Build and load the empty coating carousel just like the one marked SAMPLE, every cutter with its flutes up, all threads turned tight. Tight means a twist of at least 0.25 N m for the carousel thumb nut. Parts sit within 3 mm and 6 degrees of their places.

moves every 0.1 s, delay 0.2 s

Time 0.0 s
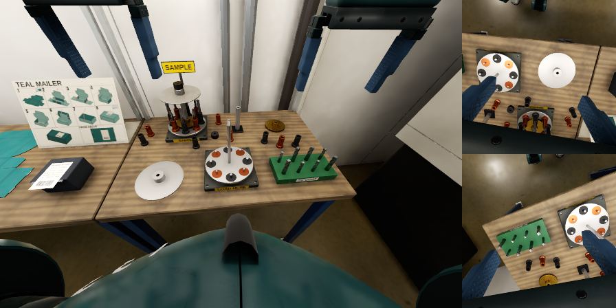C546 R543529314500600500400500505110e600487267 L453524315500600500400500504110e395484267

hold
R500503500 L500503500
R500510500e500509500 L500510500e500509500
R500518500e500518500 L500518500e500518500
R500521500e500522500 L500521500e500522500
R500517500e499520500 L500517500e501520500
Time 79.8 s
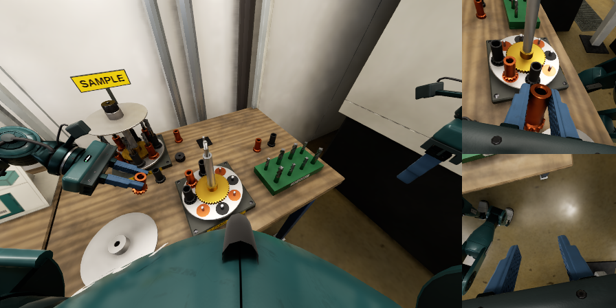C546 R593566296500600500589500546050e632532235 L449581302586551504504500400025e363542236

L540493492501501479500
L527496495500500485500
L512498499500499493500
L502500501
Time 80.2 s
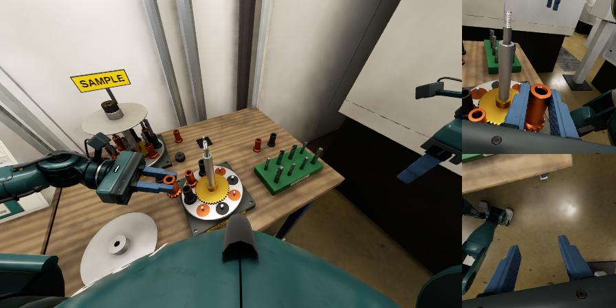C546 R593566296500600500589500546050e632532235 L467578298597523502502500400025e364539246

hold
hold
hold
hold
L500500500500500499500 B501497507
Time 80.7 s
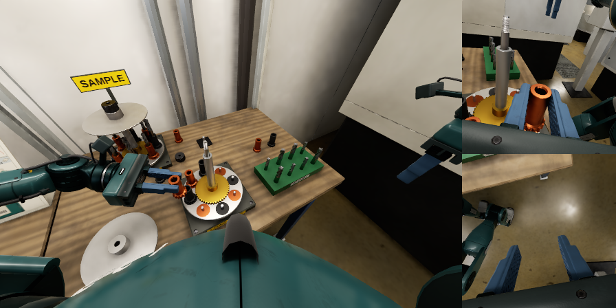C546 R593566296500600500589500546050e632532235 L468578298598522503503500400025e364539247

B502492519
B504487534
B506482546
B507477557
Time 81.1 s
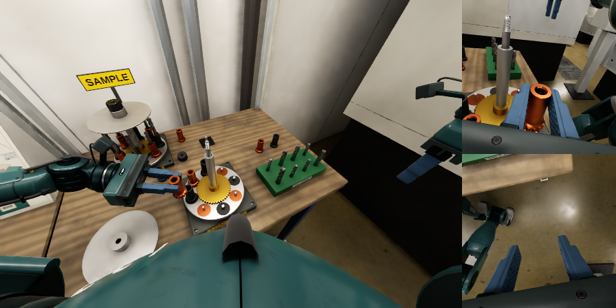C546 R593566296500600500589500546050e632532235 L468578298598521503503500400025e364539247

B508474564
B510472570
B510472571
B509473570
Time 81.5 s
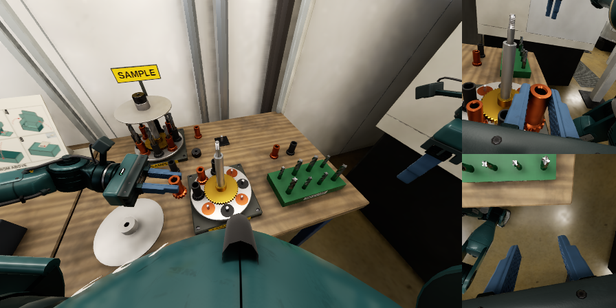C546 R593566296500600500589500546050e632532236 L468578298598521503503500400025e364539247

B509475565
B508478558
B506481548
B504486535
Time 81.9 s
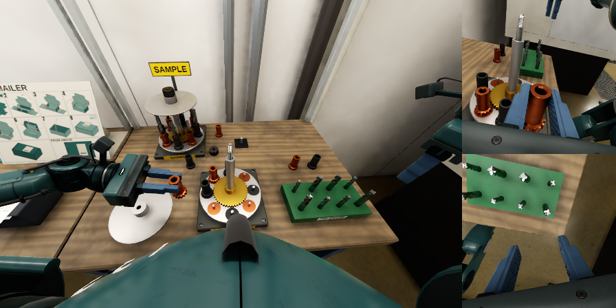C546 R593567296500600500589500546050e632532235 L467578298598521503503500400025e364539247

L500499499 B503492522
hold
hold
hold
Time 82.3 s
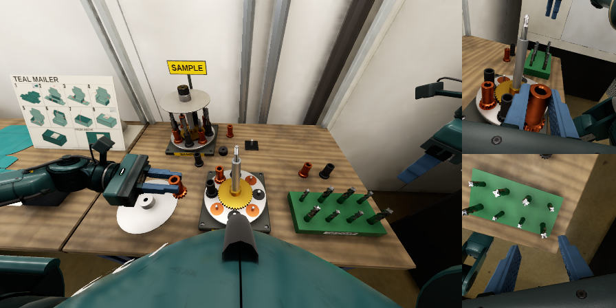C546 R593567296500600500589500546050e632532235 L468578298598521503503500400025e364539247

hold
hold
hold
L502500500
L511505500
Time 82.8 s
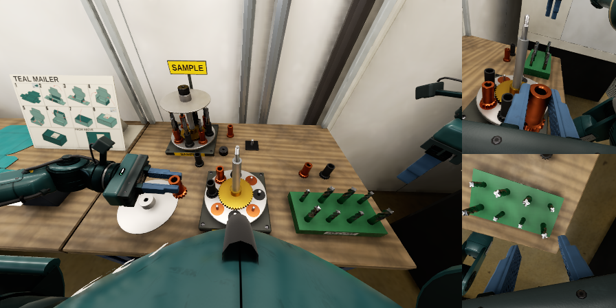C546 R593566296500600500589500546050e632532235 L468578298598521503503500400025e364539247

Re501500500 L522510500e505502525
L532515500e509506534
L536518499e513511539
L534519499
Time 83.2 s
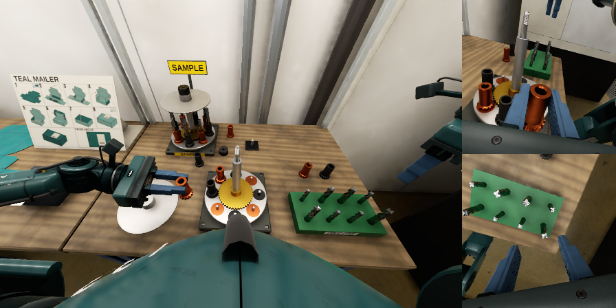C546 R593566296500600500589500546050e632532235 L475582298598521502503500400025e366540257

L529519499
L518517500
L509513501
L503507500
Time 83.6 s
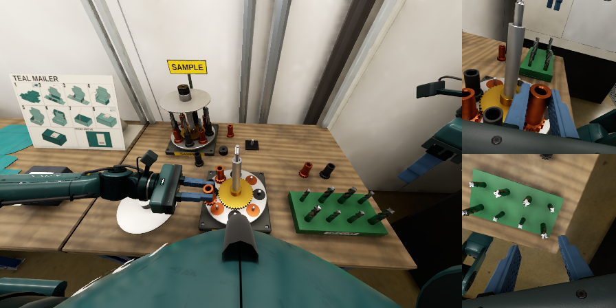C546 R593566296500600500589500546050e632532235 L489590297598521502502500400025e372547270

hold
hold
L500500500
hold
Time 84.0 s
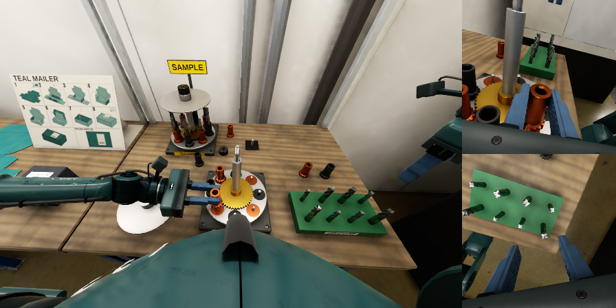C546 R593566296500600500589500546050e632532236 L490592297598521502502500400025e373549271

L500501500
L500503499
L500503499499500499500
L500503499
L500504499
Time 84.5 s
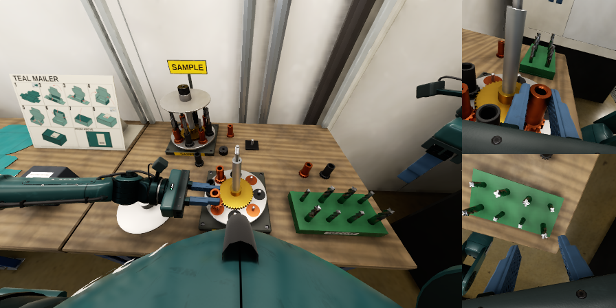C546 R593566296500600500589500546050e632532236 L490594297598521502502500400025e373550271

L500504500
L500504500
L500505500
L500505500
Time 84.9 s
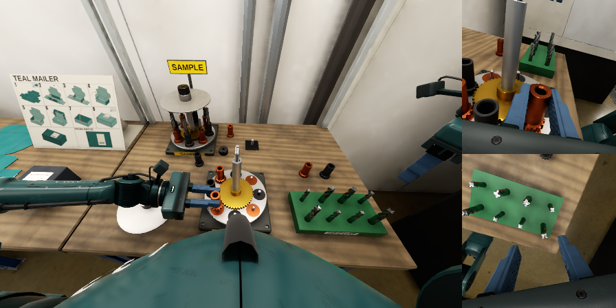C546 R593566296500600500589500546050e632532236 L490595297598520502502499400025e373551271

L500504500
L500504500
L500504500
L500505500
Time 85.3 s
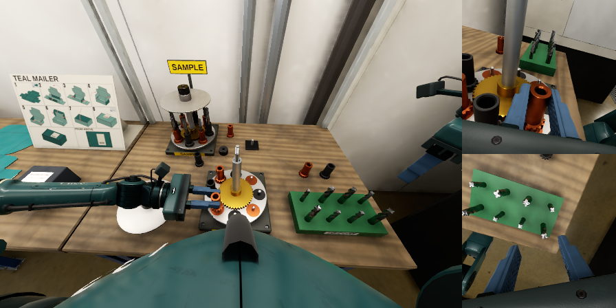C546 R593566296500600500589500546050e632532236 L490598297598520502502499400025e373552272

L500505500
L500504500
L499504500
hold
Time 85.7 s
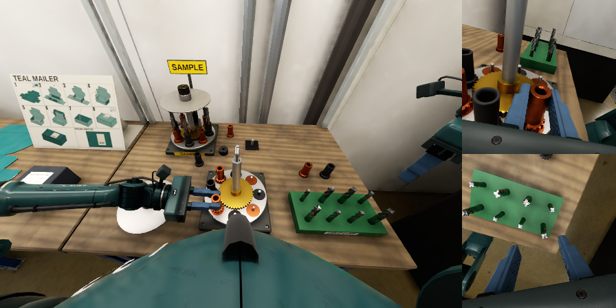C546 R593566296500600500589500546050e632532235 L490600297598520502502499400025e374554272

L500500500
hold
hold
L500500500500500500515
hold
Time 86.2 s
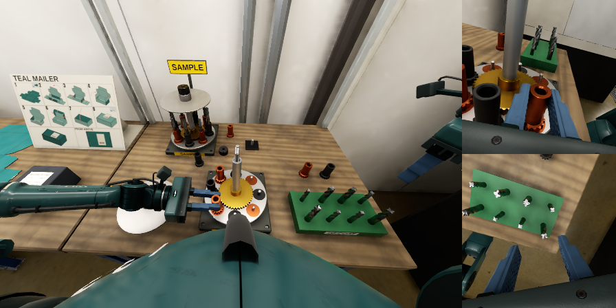C546 R593566296500600500589500546050e632532236 L490601297598520502502499400025e374554272

hold
hold
hold
hold
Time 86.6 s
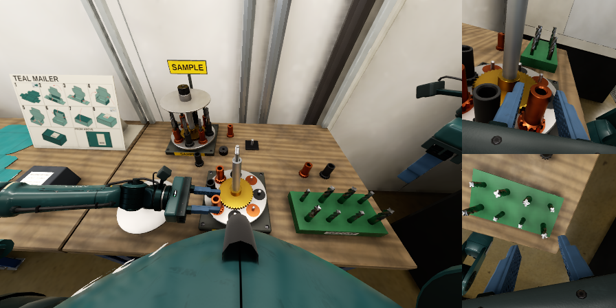C546 R593566296500600500589500546050e632532236 L490601297598520502502499400040e374554272

L500493500
L500481499
L499474503500502503500
L496475510500507507500
L494479515501511511500e508461518
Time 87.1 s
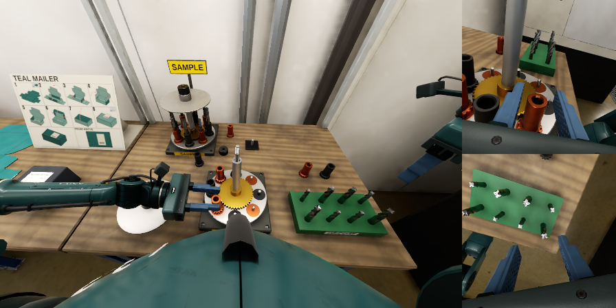C546 R593566296500600500589500546050e632532236 L490594298598522501501499400040e373549272

L491491522502517518500e516458526
L486502528504522524500e528455535
L484508531507524526500e534462536
L484510530509524526500e537470533
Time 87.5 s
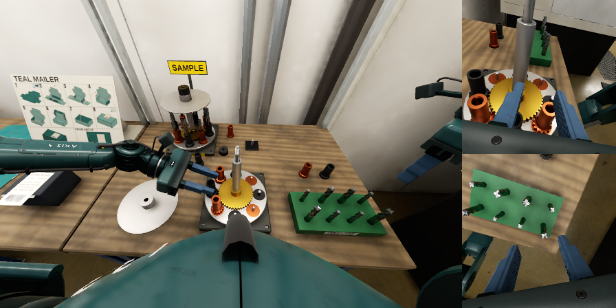C546 R593566296500600500589500546050e632532236 L485589307586546479477500403040e380530283

L484512528511524525500e538479530
L485513528513524523500e537485526
L485514530516524521500
L485514532518524520500
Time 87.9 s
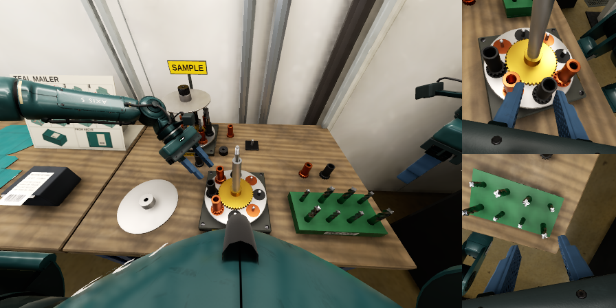C546 R593566296500600500589500546050e632532235 L478594320551578464443500418040e396521296

L485513533519524519500e529494514
L485513535521524517500
L485514537521523514500
L487512536520521511500e511504506
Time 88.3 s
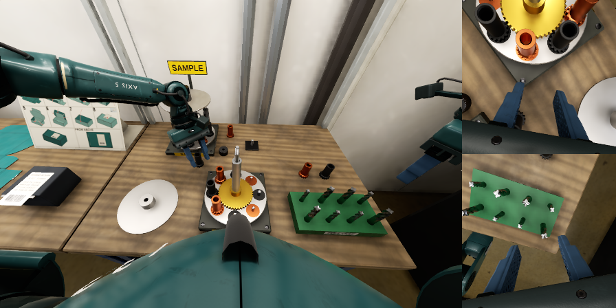C546 R593567296500600500589500546050e632532235 L470600335515597478417500444040e409517303

L490510529515515507500
L493508520509508503500
L497504511504504501500
hold
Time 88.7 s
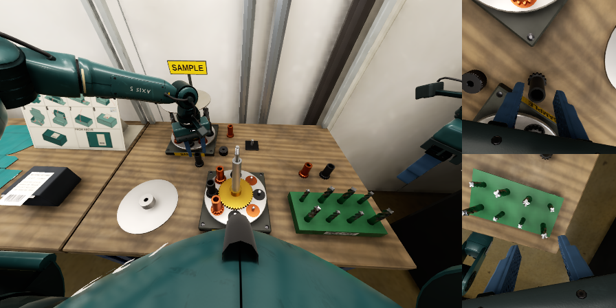C546 R593566296500600500589500546050e632532235 L466604349500600499407500464040e413518304

L500501500
hold
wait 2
L500510499
L499519500
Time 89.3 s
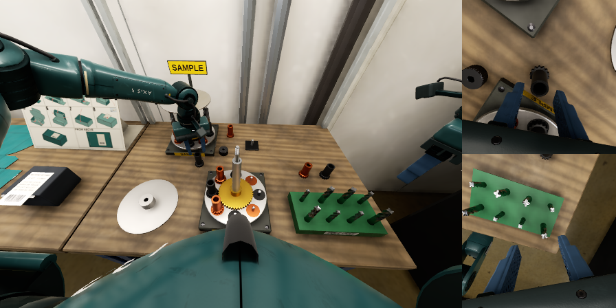C546 R593566296500600500589500546050e632532235 L465604350500600500406500466040e413518305

L499520500
L500516500
L500513500
L500511500
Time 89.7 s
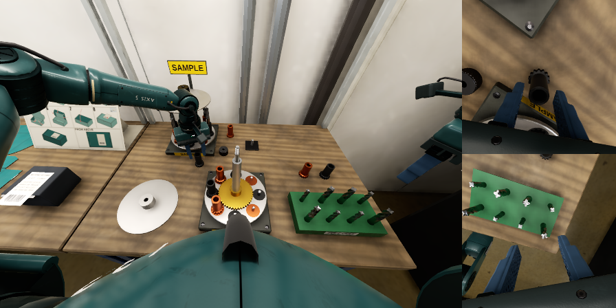C546 R593566296500600500589500546050e632532235 L465611349500600500406500466040e414523306

L500506500
hold
hold
L500500500500500500460
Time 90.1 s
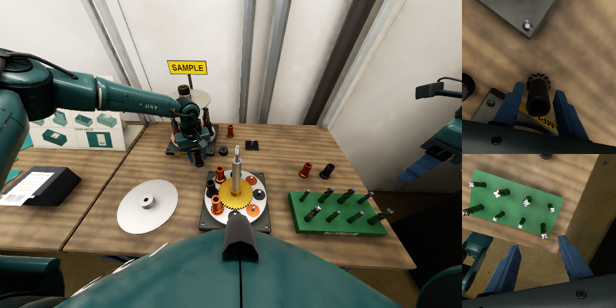C546 R593566296500600500589500546050e632532235 L465615349500600500406500466040e414524306

hold
hold
hold
hold
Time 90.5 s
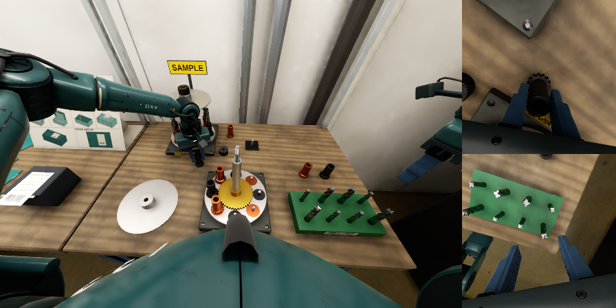C546 R593566296500600500589500546050e632532235 L465615349500600500406500466026e414524306

hold
L501498499
L502489495
L504478489
L508471478
L512468468e495473490
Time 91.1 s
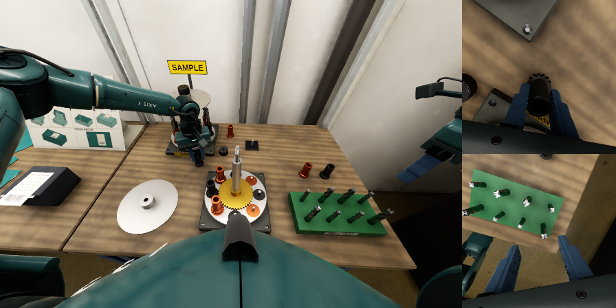C546 R593566296500600500589500546050e632532235 L466611347500600500406500466026e413521305

L513468463e495471488
L513470461500500500500
L514472460
L515473459
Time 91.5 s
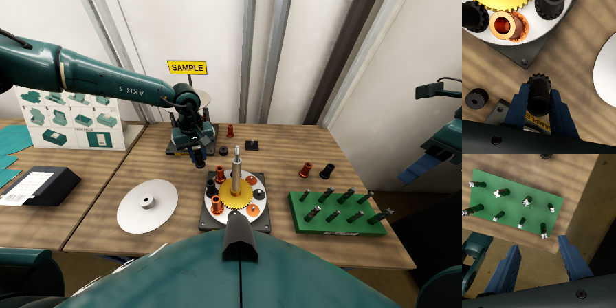C546 R593566296500600500589500546050e632532235 L471597331500600501406500466026e410510300

L516473459
L516473460e506478490
L517473461e509477490
L520473462e512479491
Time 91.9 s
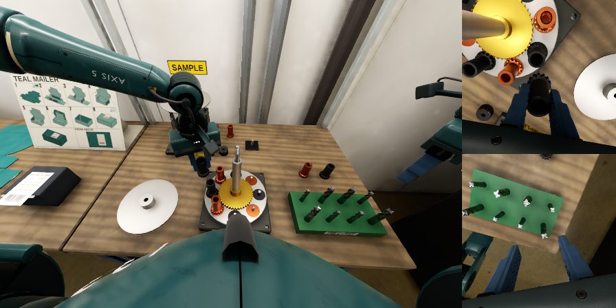C546 R593566296500600500589500546050e632532235 L478585313500600500406500466026e411500296

L523473463e516480492
L526474466e521481494
L531485473e530486499
L535500481e537493505
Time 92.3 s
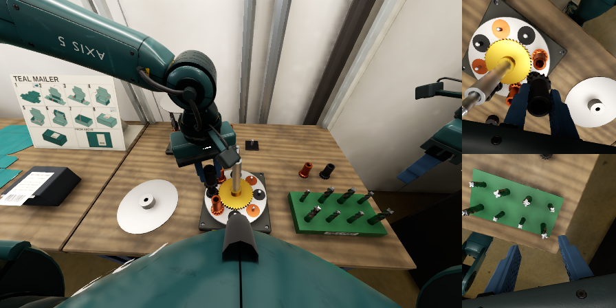C546 R593567296500600500589500546050e632532235 L488574297500600500406500465026e418491292

L527522490e535503511
L516540495e530511514
L507546498
L503543499
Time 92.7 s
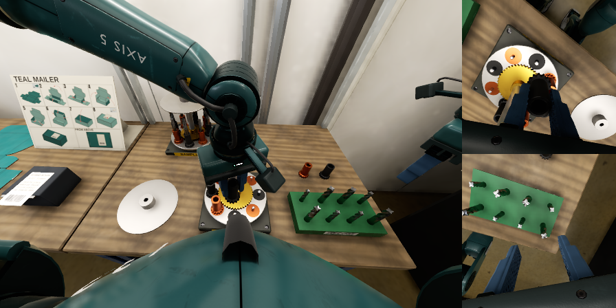C546 R593567296500600500589500546050e632532235 L500582292500600500406500465026e433491296

L502534500
L500522500
L500511500
hold
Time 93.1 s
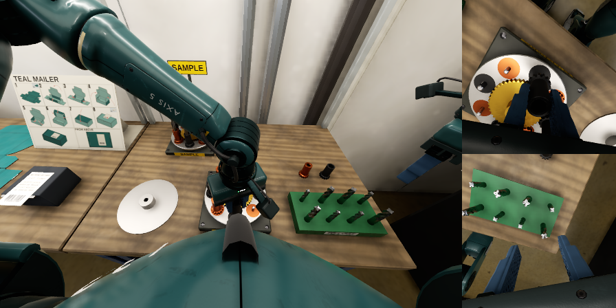C546 R593567296500600500589500546050e632532235 L500597291500600500406500466026e440498301

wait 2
L499500500
L499501500
L499502500499500501500
L499503500
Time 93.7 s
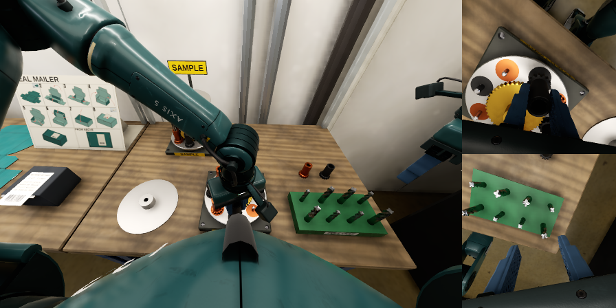C546 R593567296500600500589500546050e632532235 L500598291501600500406501466026e440498301

L500504500
L500505500
L500504501
L500504500
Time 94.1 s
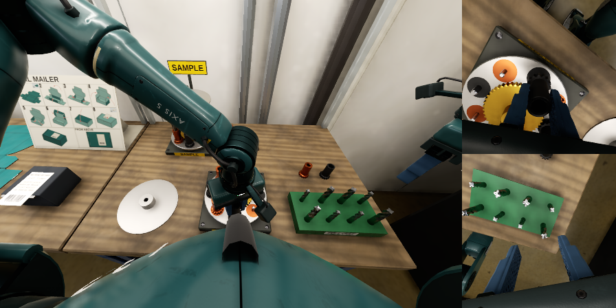C546 R593567296500600500589500546050e632532235 L500600291500600499406499466026e441500302

L500504500
L500504500
L501504500
L500504500
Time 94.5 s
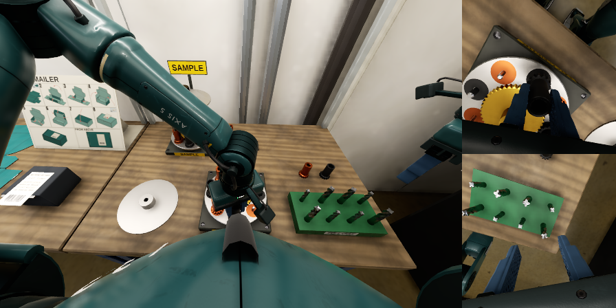C546 R593567296500600500589500546050e632532235 L500602291500600499406499466026e442501303

L500504500e504499499
L500505499
L500503500
hold
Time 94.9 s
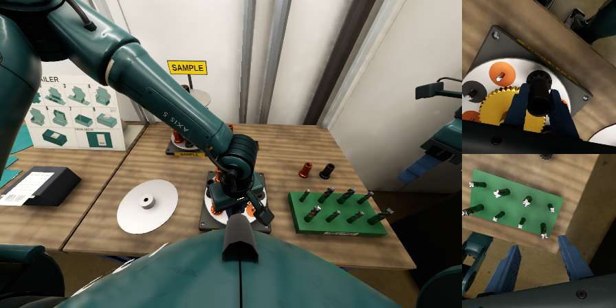C546 R593566296500600500589500546050e632532235 L500604291500600499406499466026e444501303

hold
hold
R500500500500500500490 L500500500500500500510
hold
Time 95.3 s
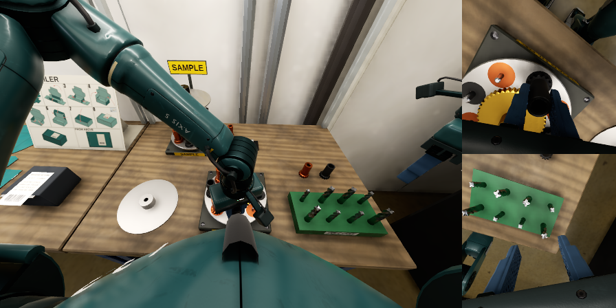C546 R593566296500600500589500546050e632532235 L500605291500600499406499466026e444501303

hold
hold
R499505506 L500493499
R498514517500501500500 L500480499
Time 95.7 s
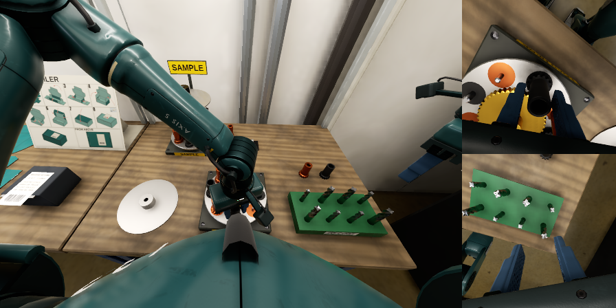C546 R593566296500600500589500546040e632532235 L500605291500600499406499466036e444501303

R496522527500502500500 L498467499
R495528534500503500500 L494457499
R494531537500504500500 L486456497500501500500
R494532538501504500500 L474460493e461480480
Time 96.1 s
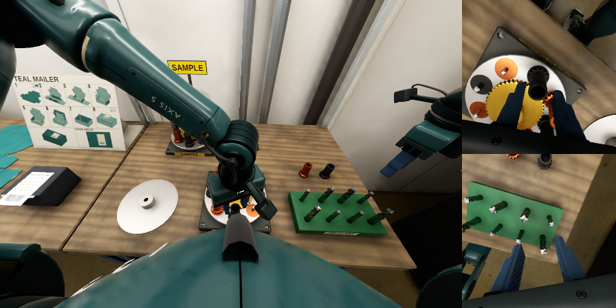C546 R591575307500600499590500544040e630527244 L499591291500600499406500465036e436495299

R495532537501504500500 L462469491
R495532536501504500500 L453481490
R494533535501504500500 L448491493500496500500
R495533532501504501500 L447494499500490501500e443506470
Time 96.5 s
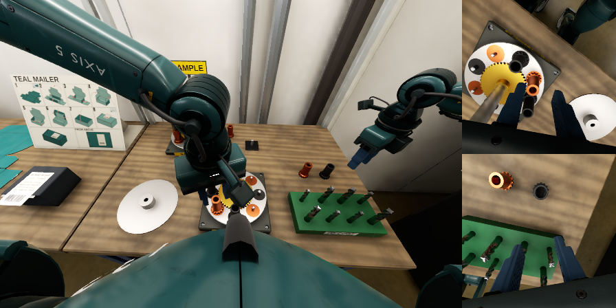C546 R589590323500600499592500538040e625524259 L484578288500600500406500466036e415490290

R497529525 L449494503500481501500e448508466
R498523516501501500500 L454495505500470501500e454511466
R498515508 L459496507499464500500e458519471
L462496508499462500500e462529476
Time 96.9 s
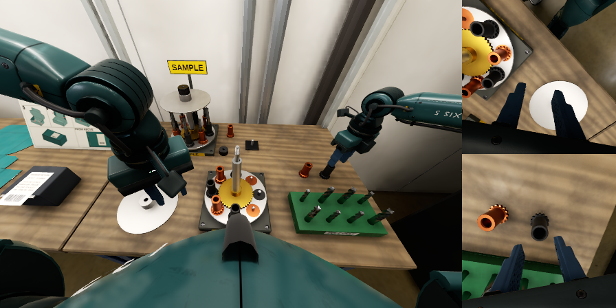C546 R588603334500600500594500535040e620526270 L462574288501600500420501441036e392494275

L464496509500461501500e466532478
L466496509500461501500e471534480
L467496510500461501500e476531480
L467497510500461501500e481530481
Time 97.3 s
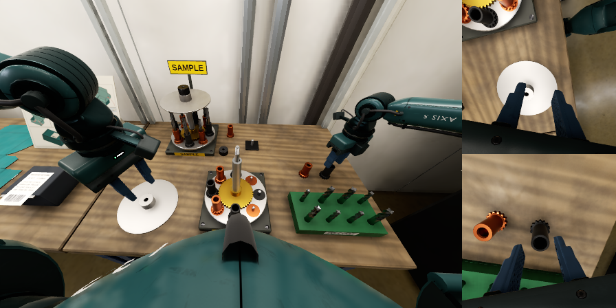C546 R588604335500600500594500535040e620526271 L446572292501600500465500406036e376508265

L467497510500461501500
R500500500 L467497510500461501500
L467496511500461501500
L466496511500461501500
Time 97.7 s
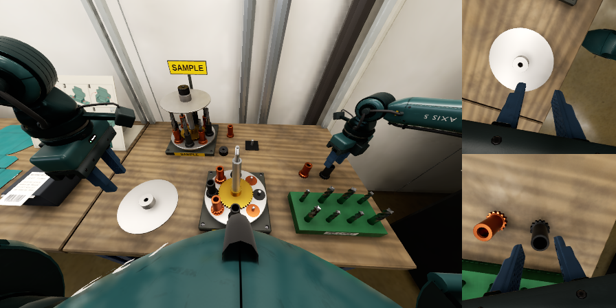C546 R588604335500600500594500535040e620526271 L432571296501600500523500403036e368520256

L464496511500463500500
L463495512500465500500
L466496511499470501500
L473497508499480501500
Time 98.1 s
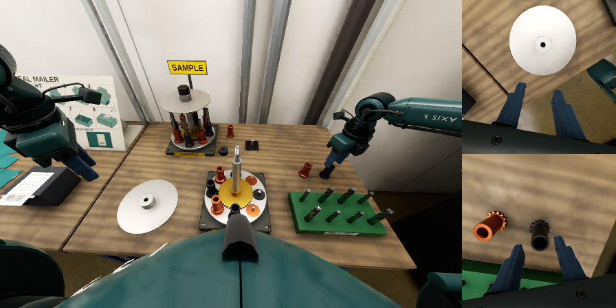C546 R588604335500600500594500535040e620526271 L416569301501600501572500431036e364530248

L483498505500490501500
L492499503
L498500501500499500500
hold
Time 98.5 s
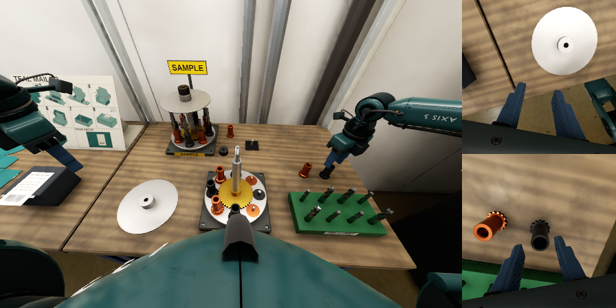C546 R588604335500600500594500535040e620526271 L408568304500600500584500446036e364533246

hold
R501509500499501500500
R502518500
R502519500
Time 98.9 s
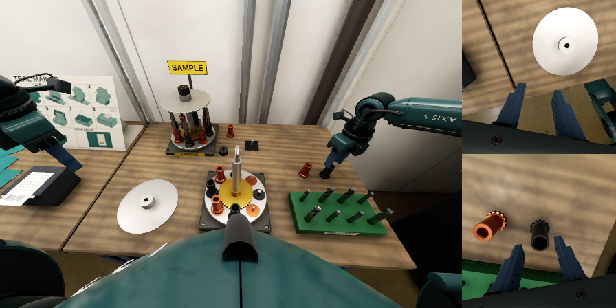C546 R588606335500600500594500534040e619527271 L408568304500600500584500446036e364533246

R501515500
R500513500
R500510500
R500506500
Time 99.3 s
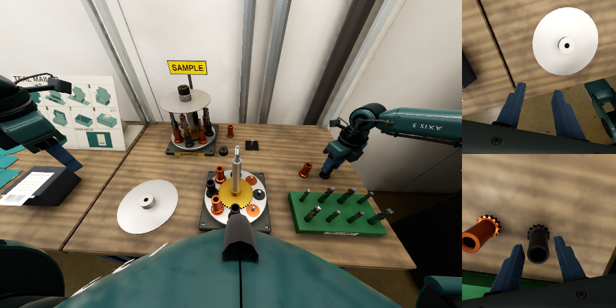C546 R588613335500600499594500534040e619530273 L408568304500600500584500446036e364533246

hold
hold
hold
R500500500500500500460
hold
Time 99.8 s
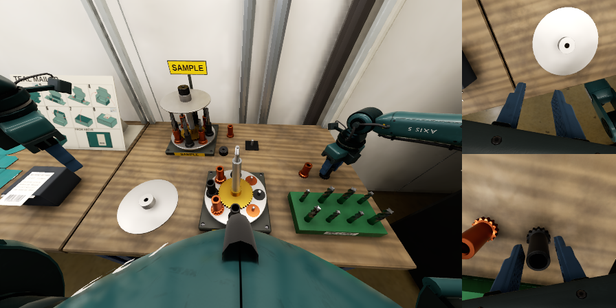C546 R588614335500600499594500534040e619530273 L408568304500600500584500446036e364533246

hold
hold
hold
hold
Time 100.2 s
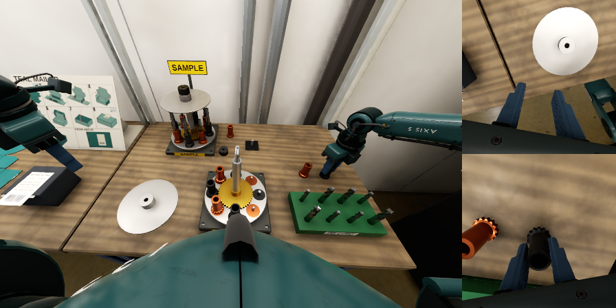C546 R588614335500600499594500534026e619530273 L408568304500600500584500446036e364533246

R499493500500501500500
R498482499500502500500
R491470497500506500500
R481463493500512500500
R471465489500517500500
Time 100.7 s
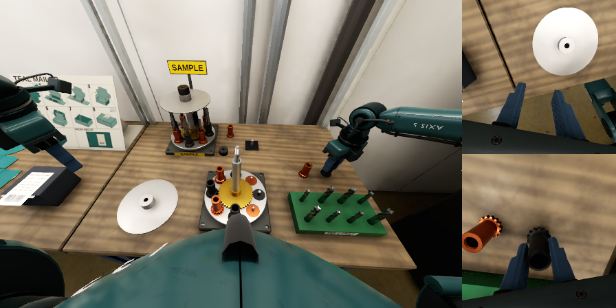C546 R586607334500600499596500529026e619528272 L408568304500600500584500446036e364533246

R463472486500520500500
R458479485499521500500
R456485483499522500500e487484512
R454489483500524500500
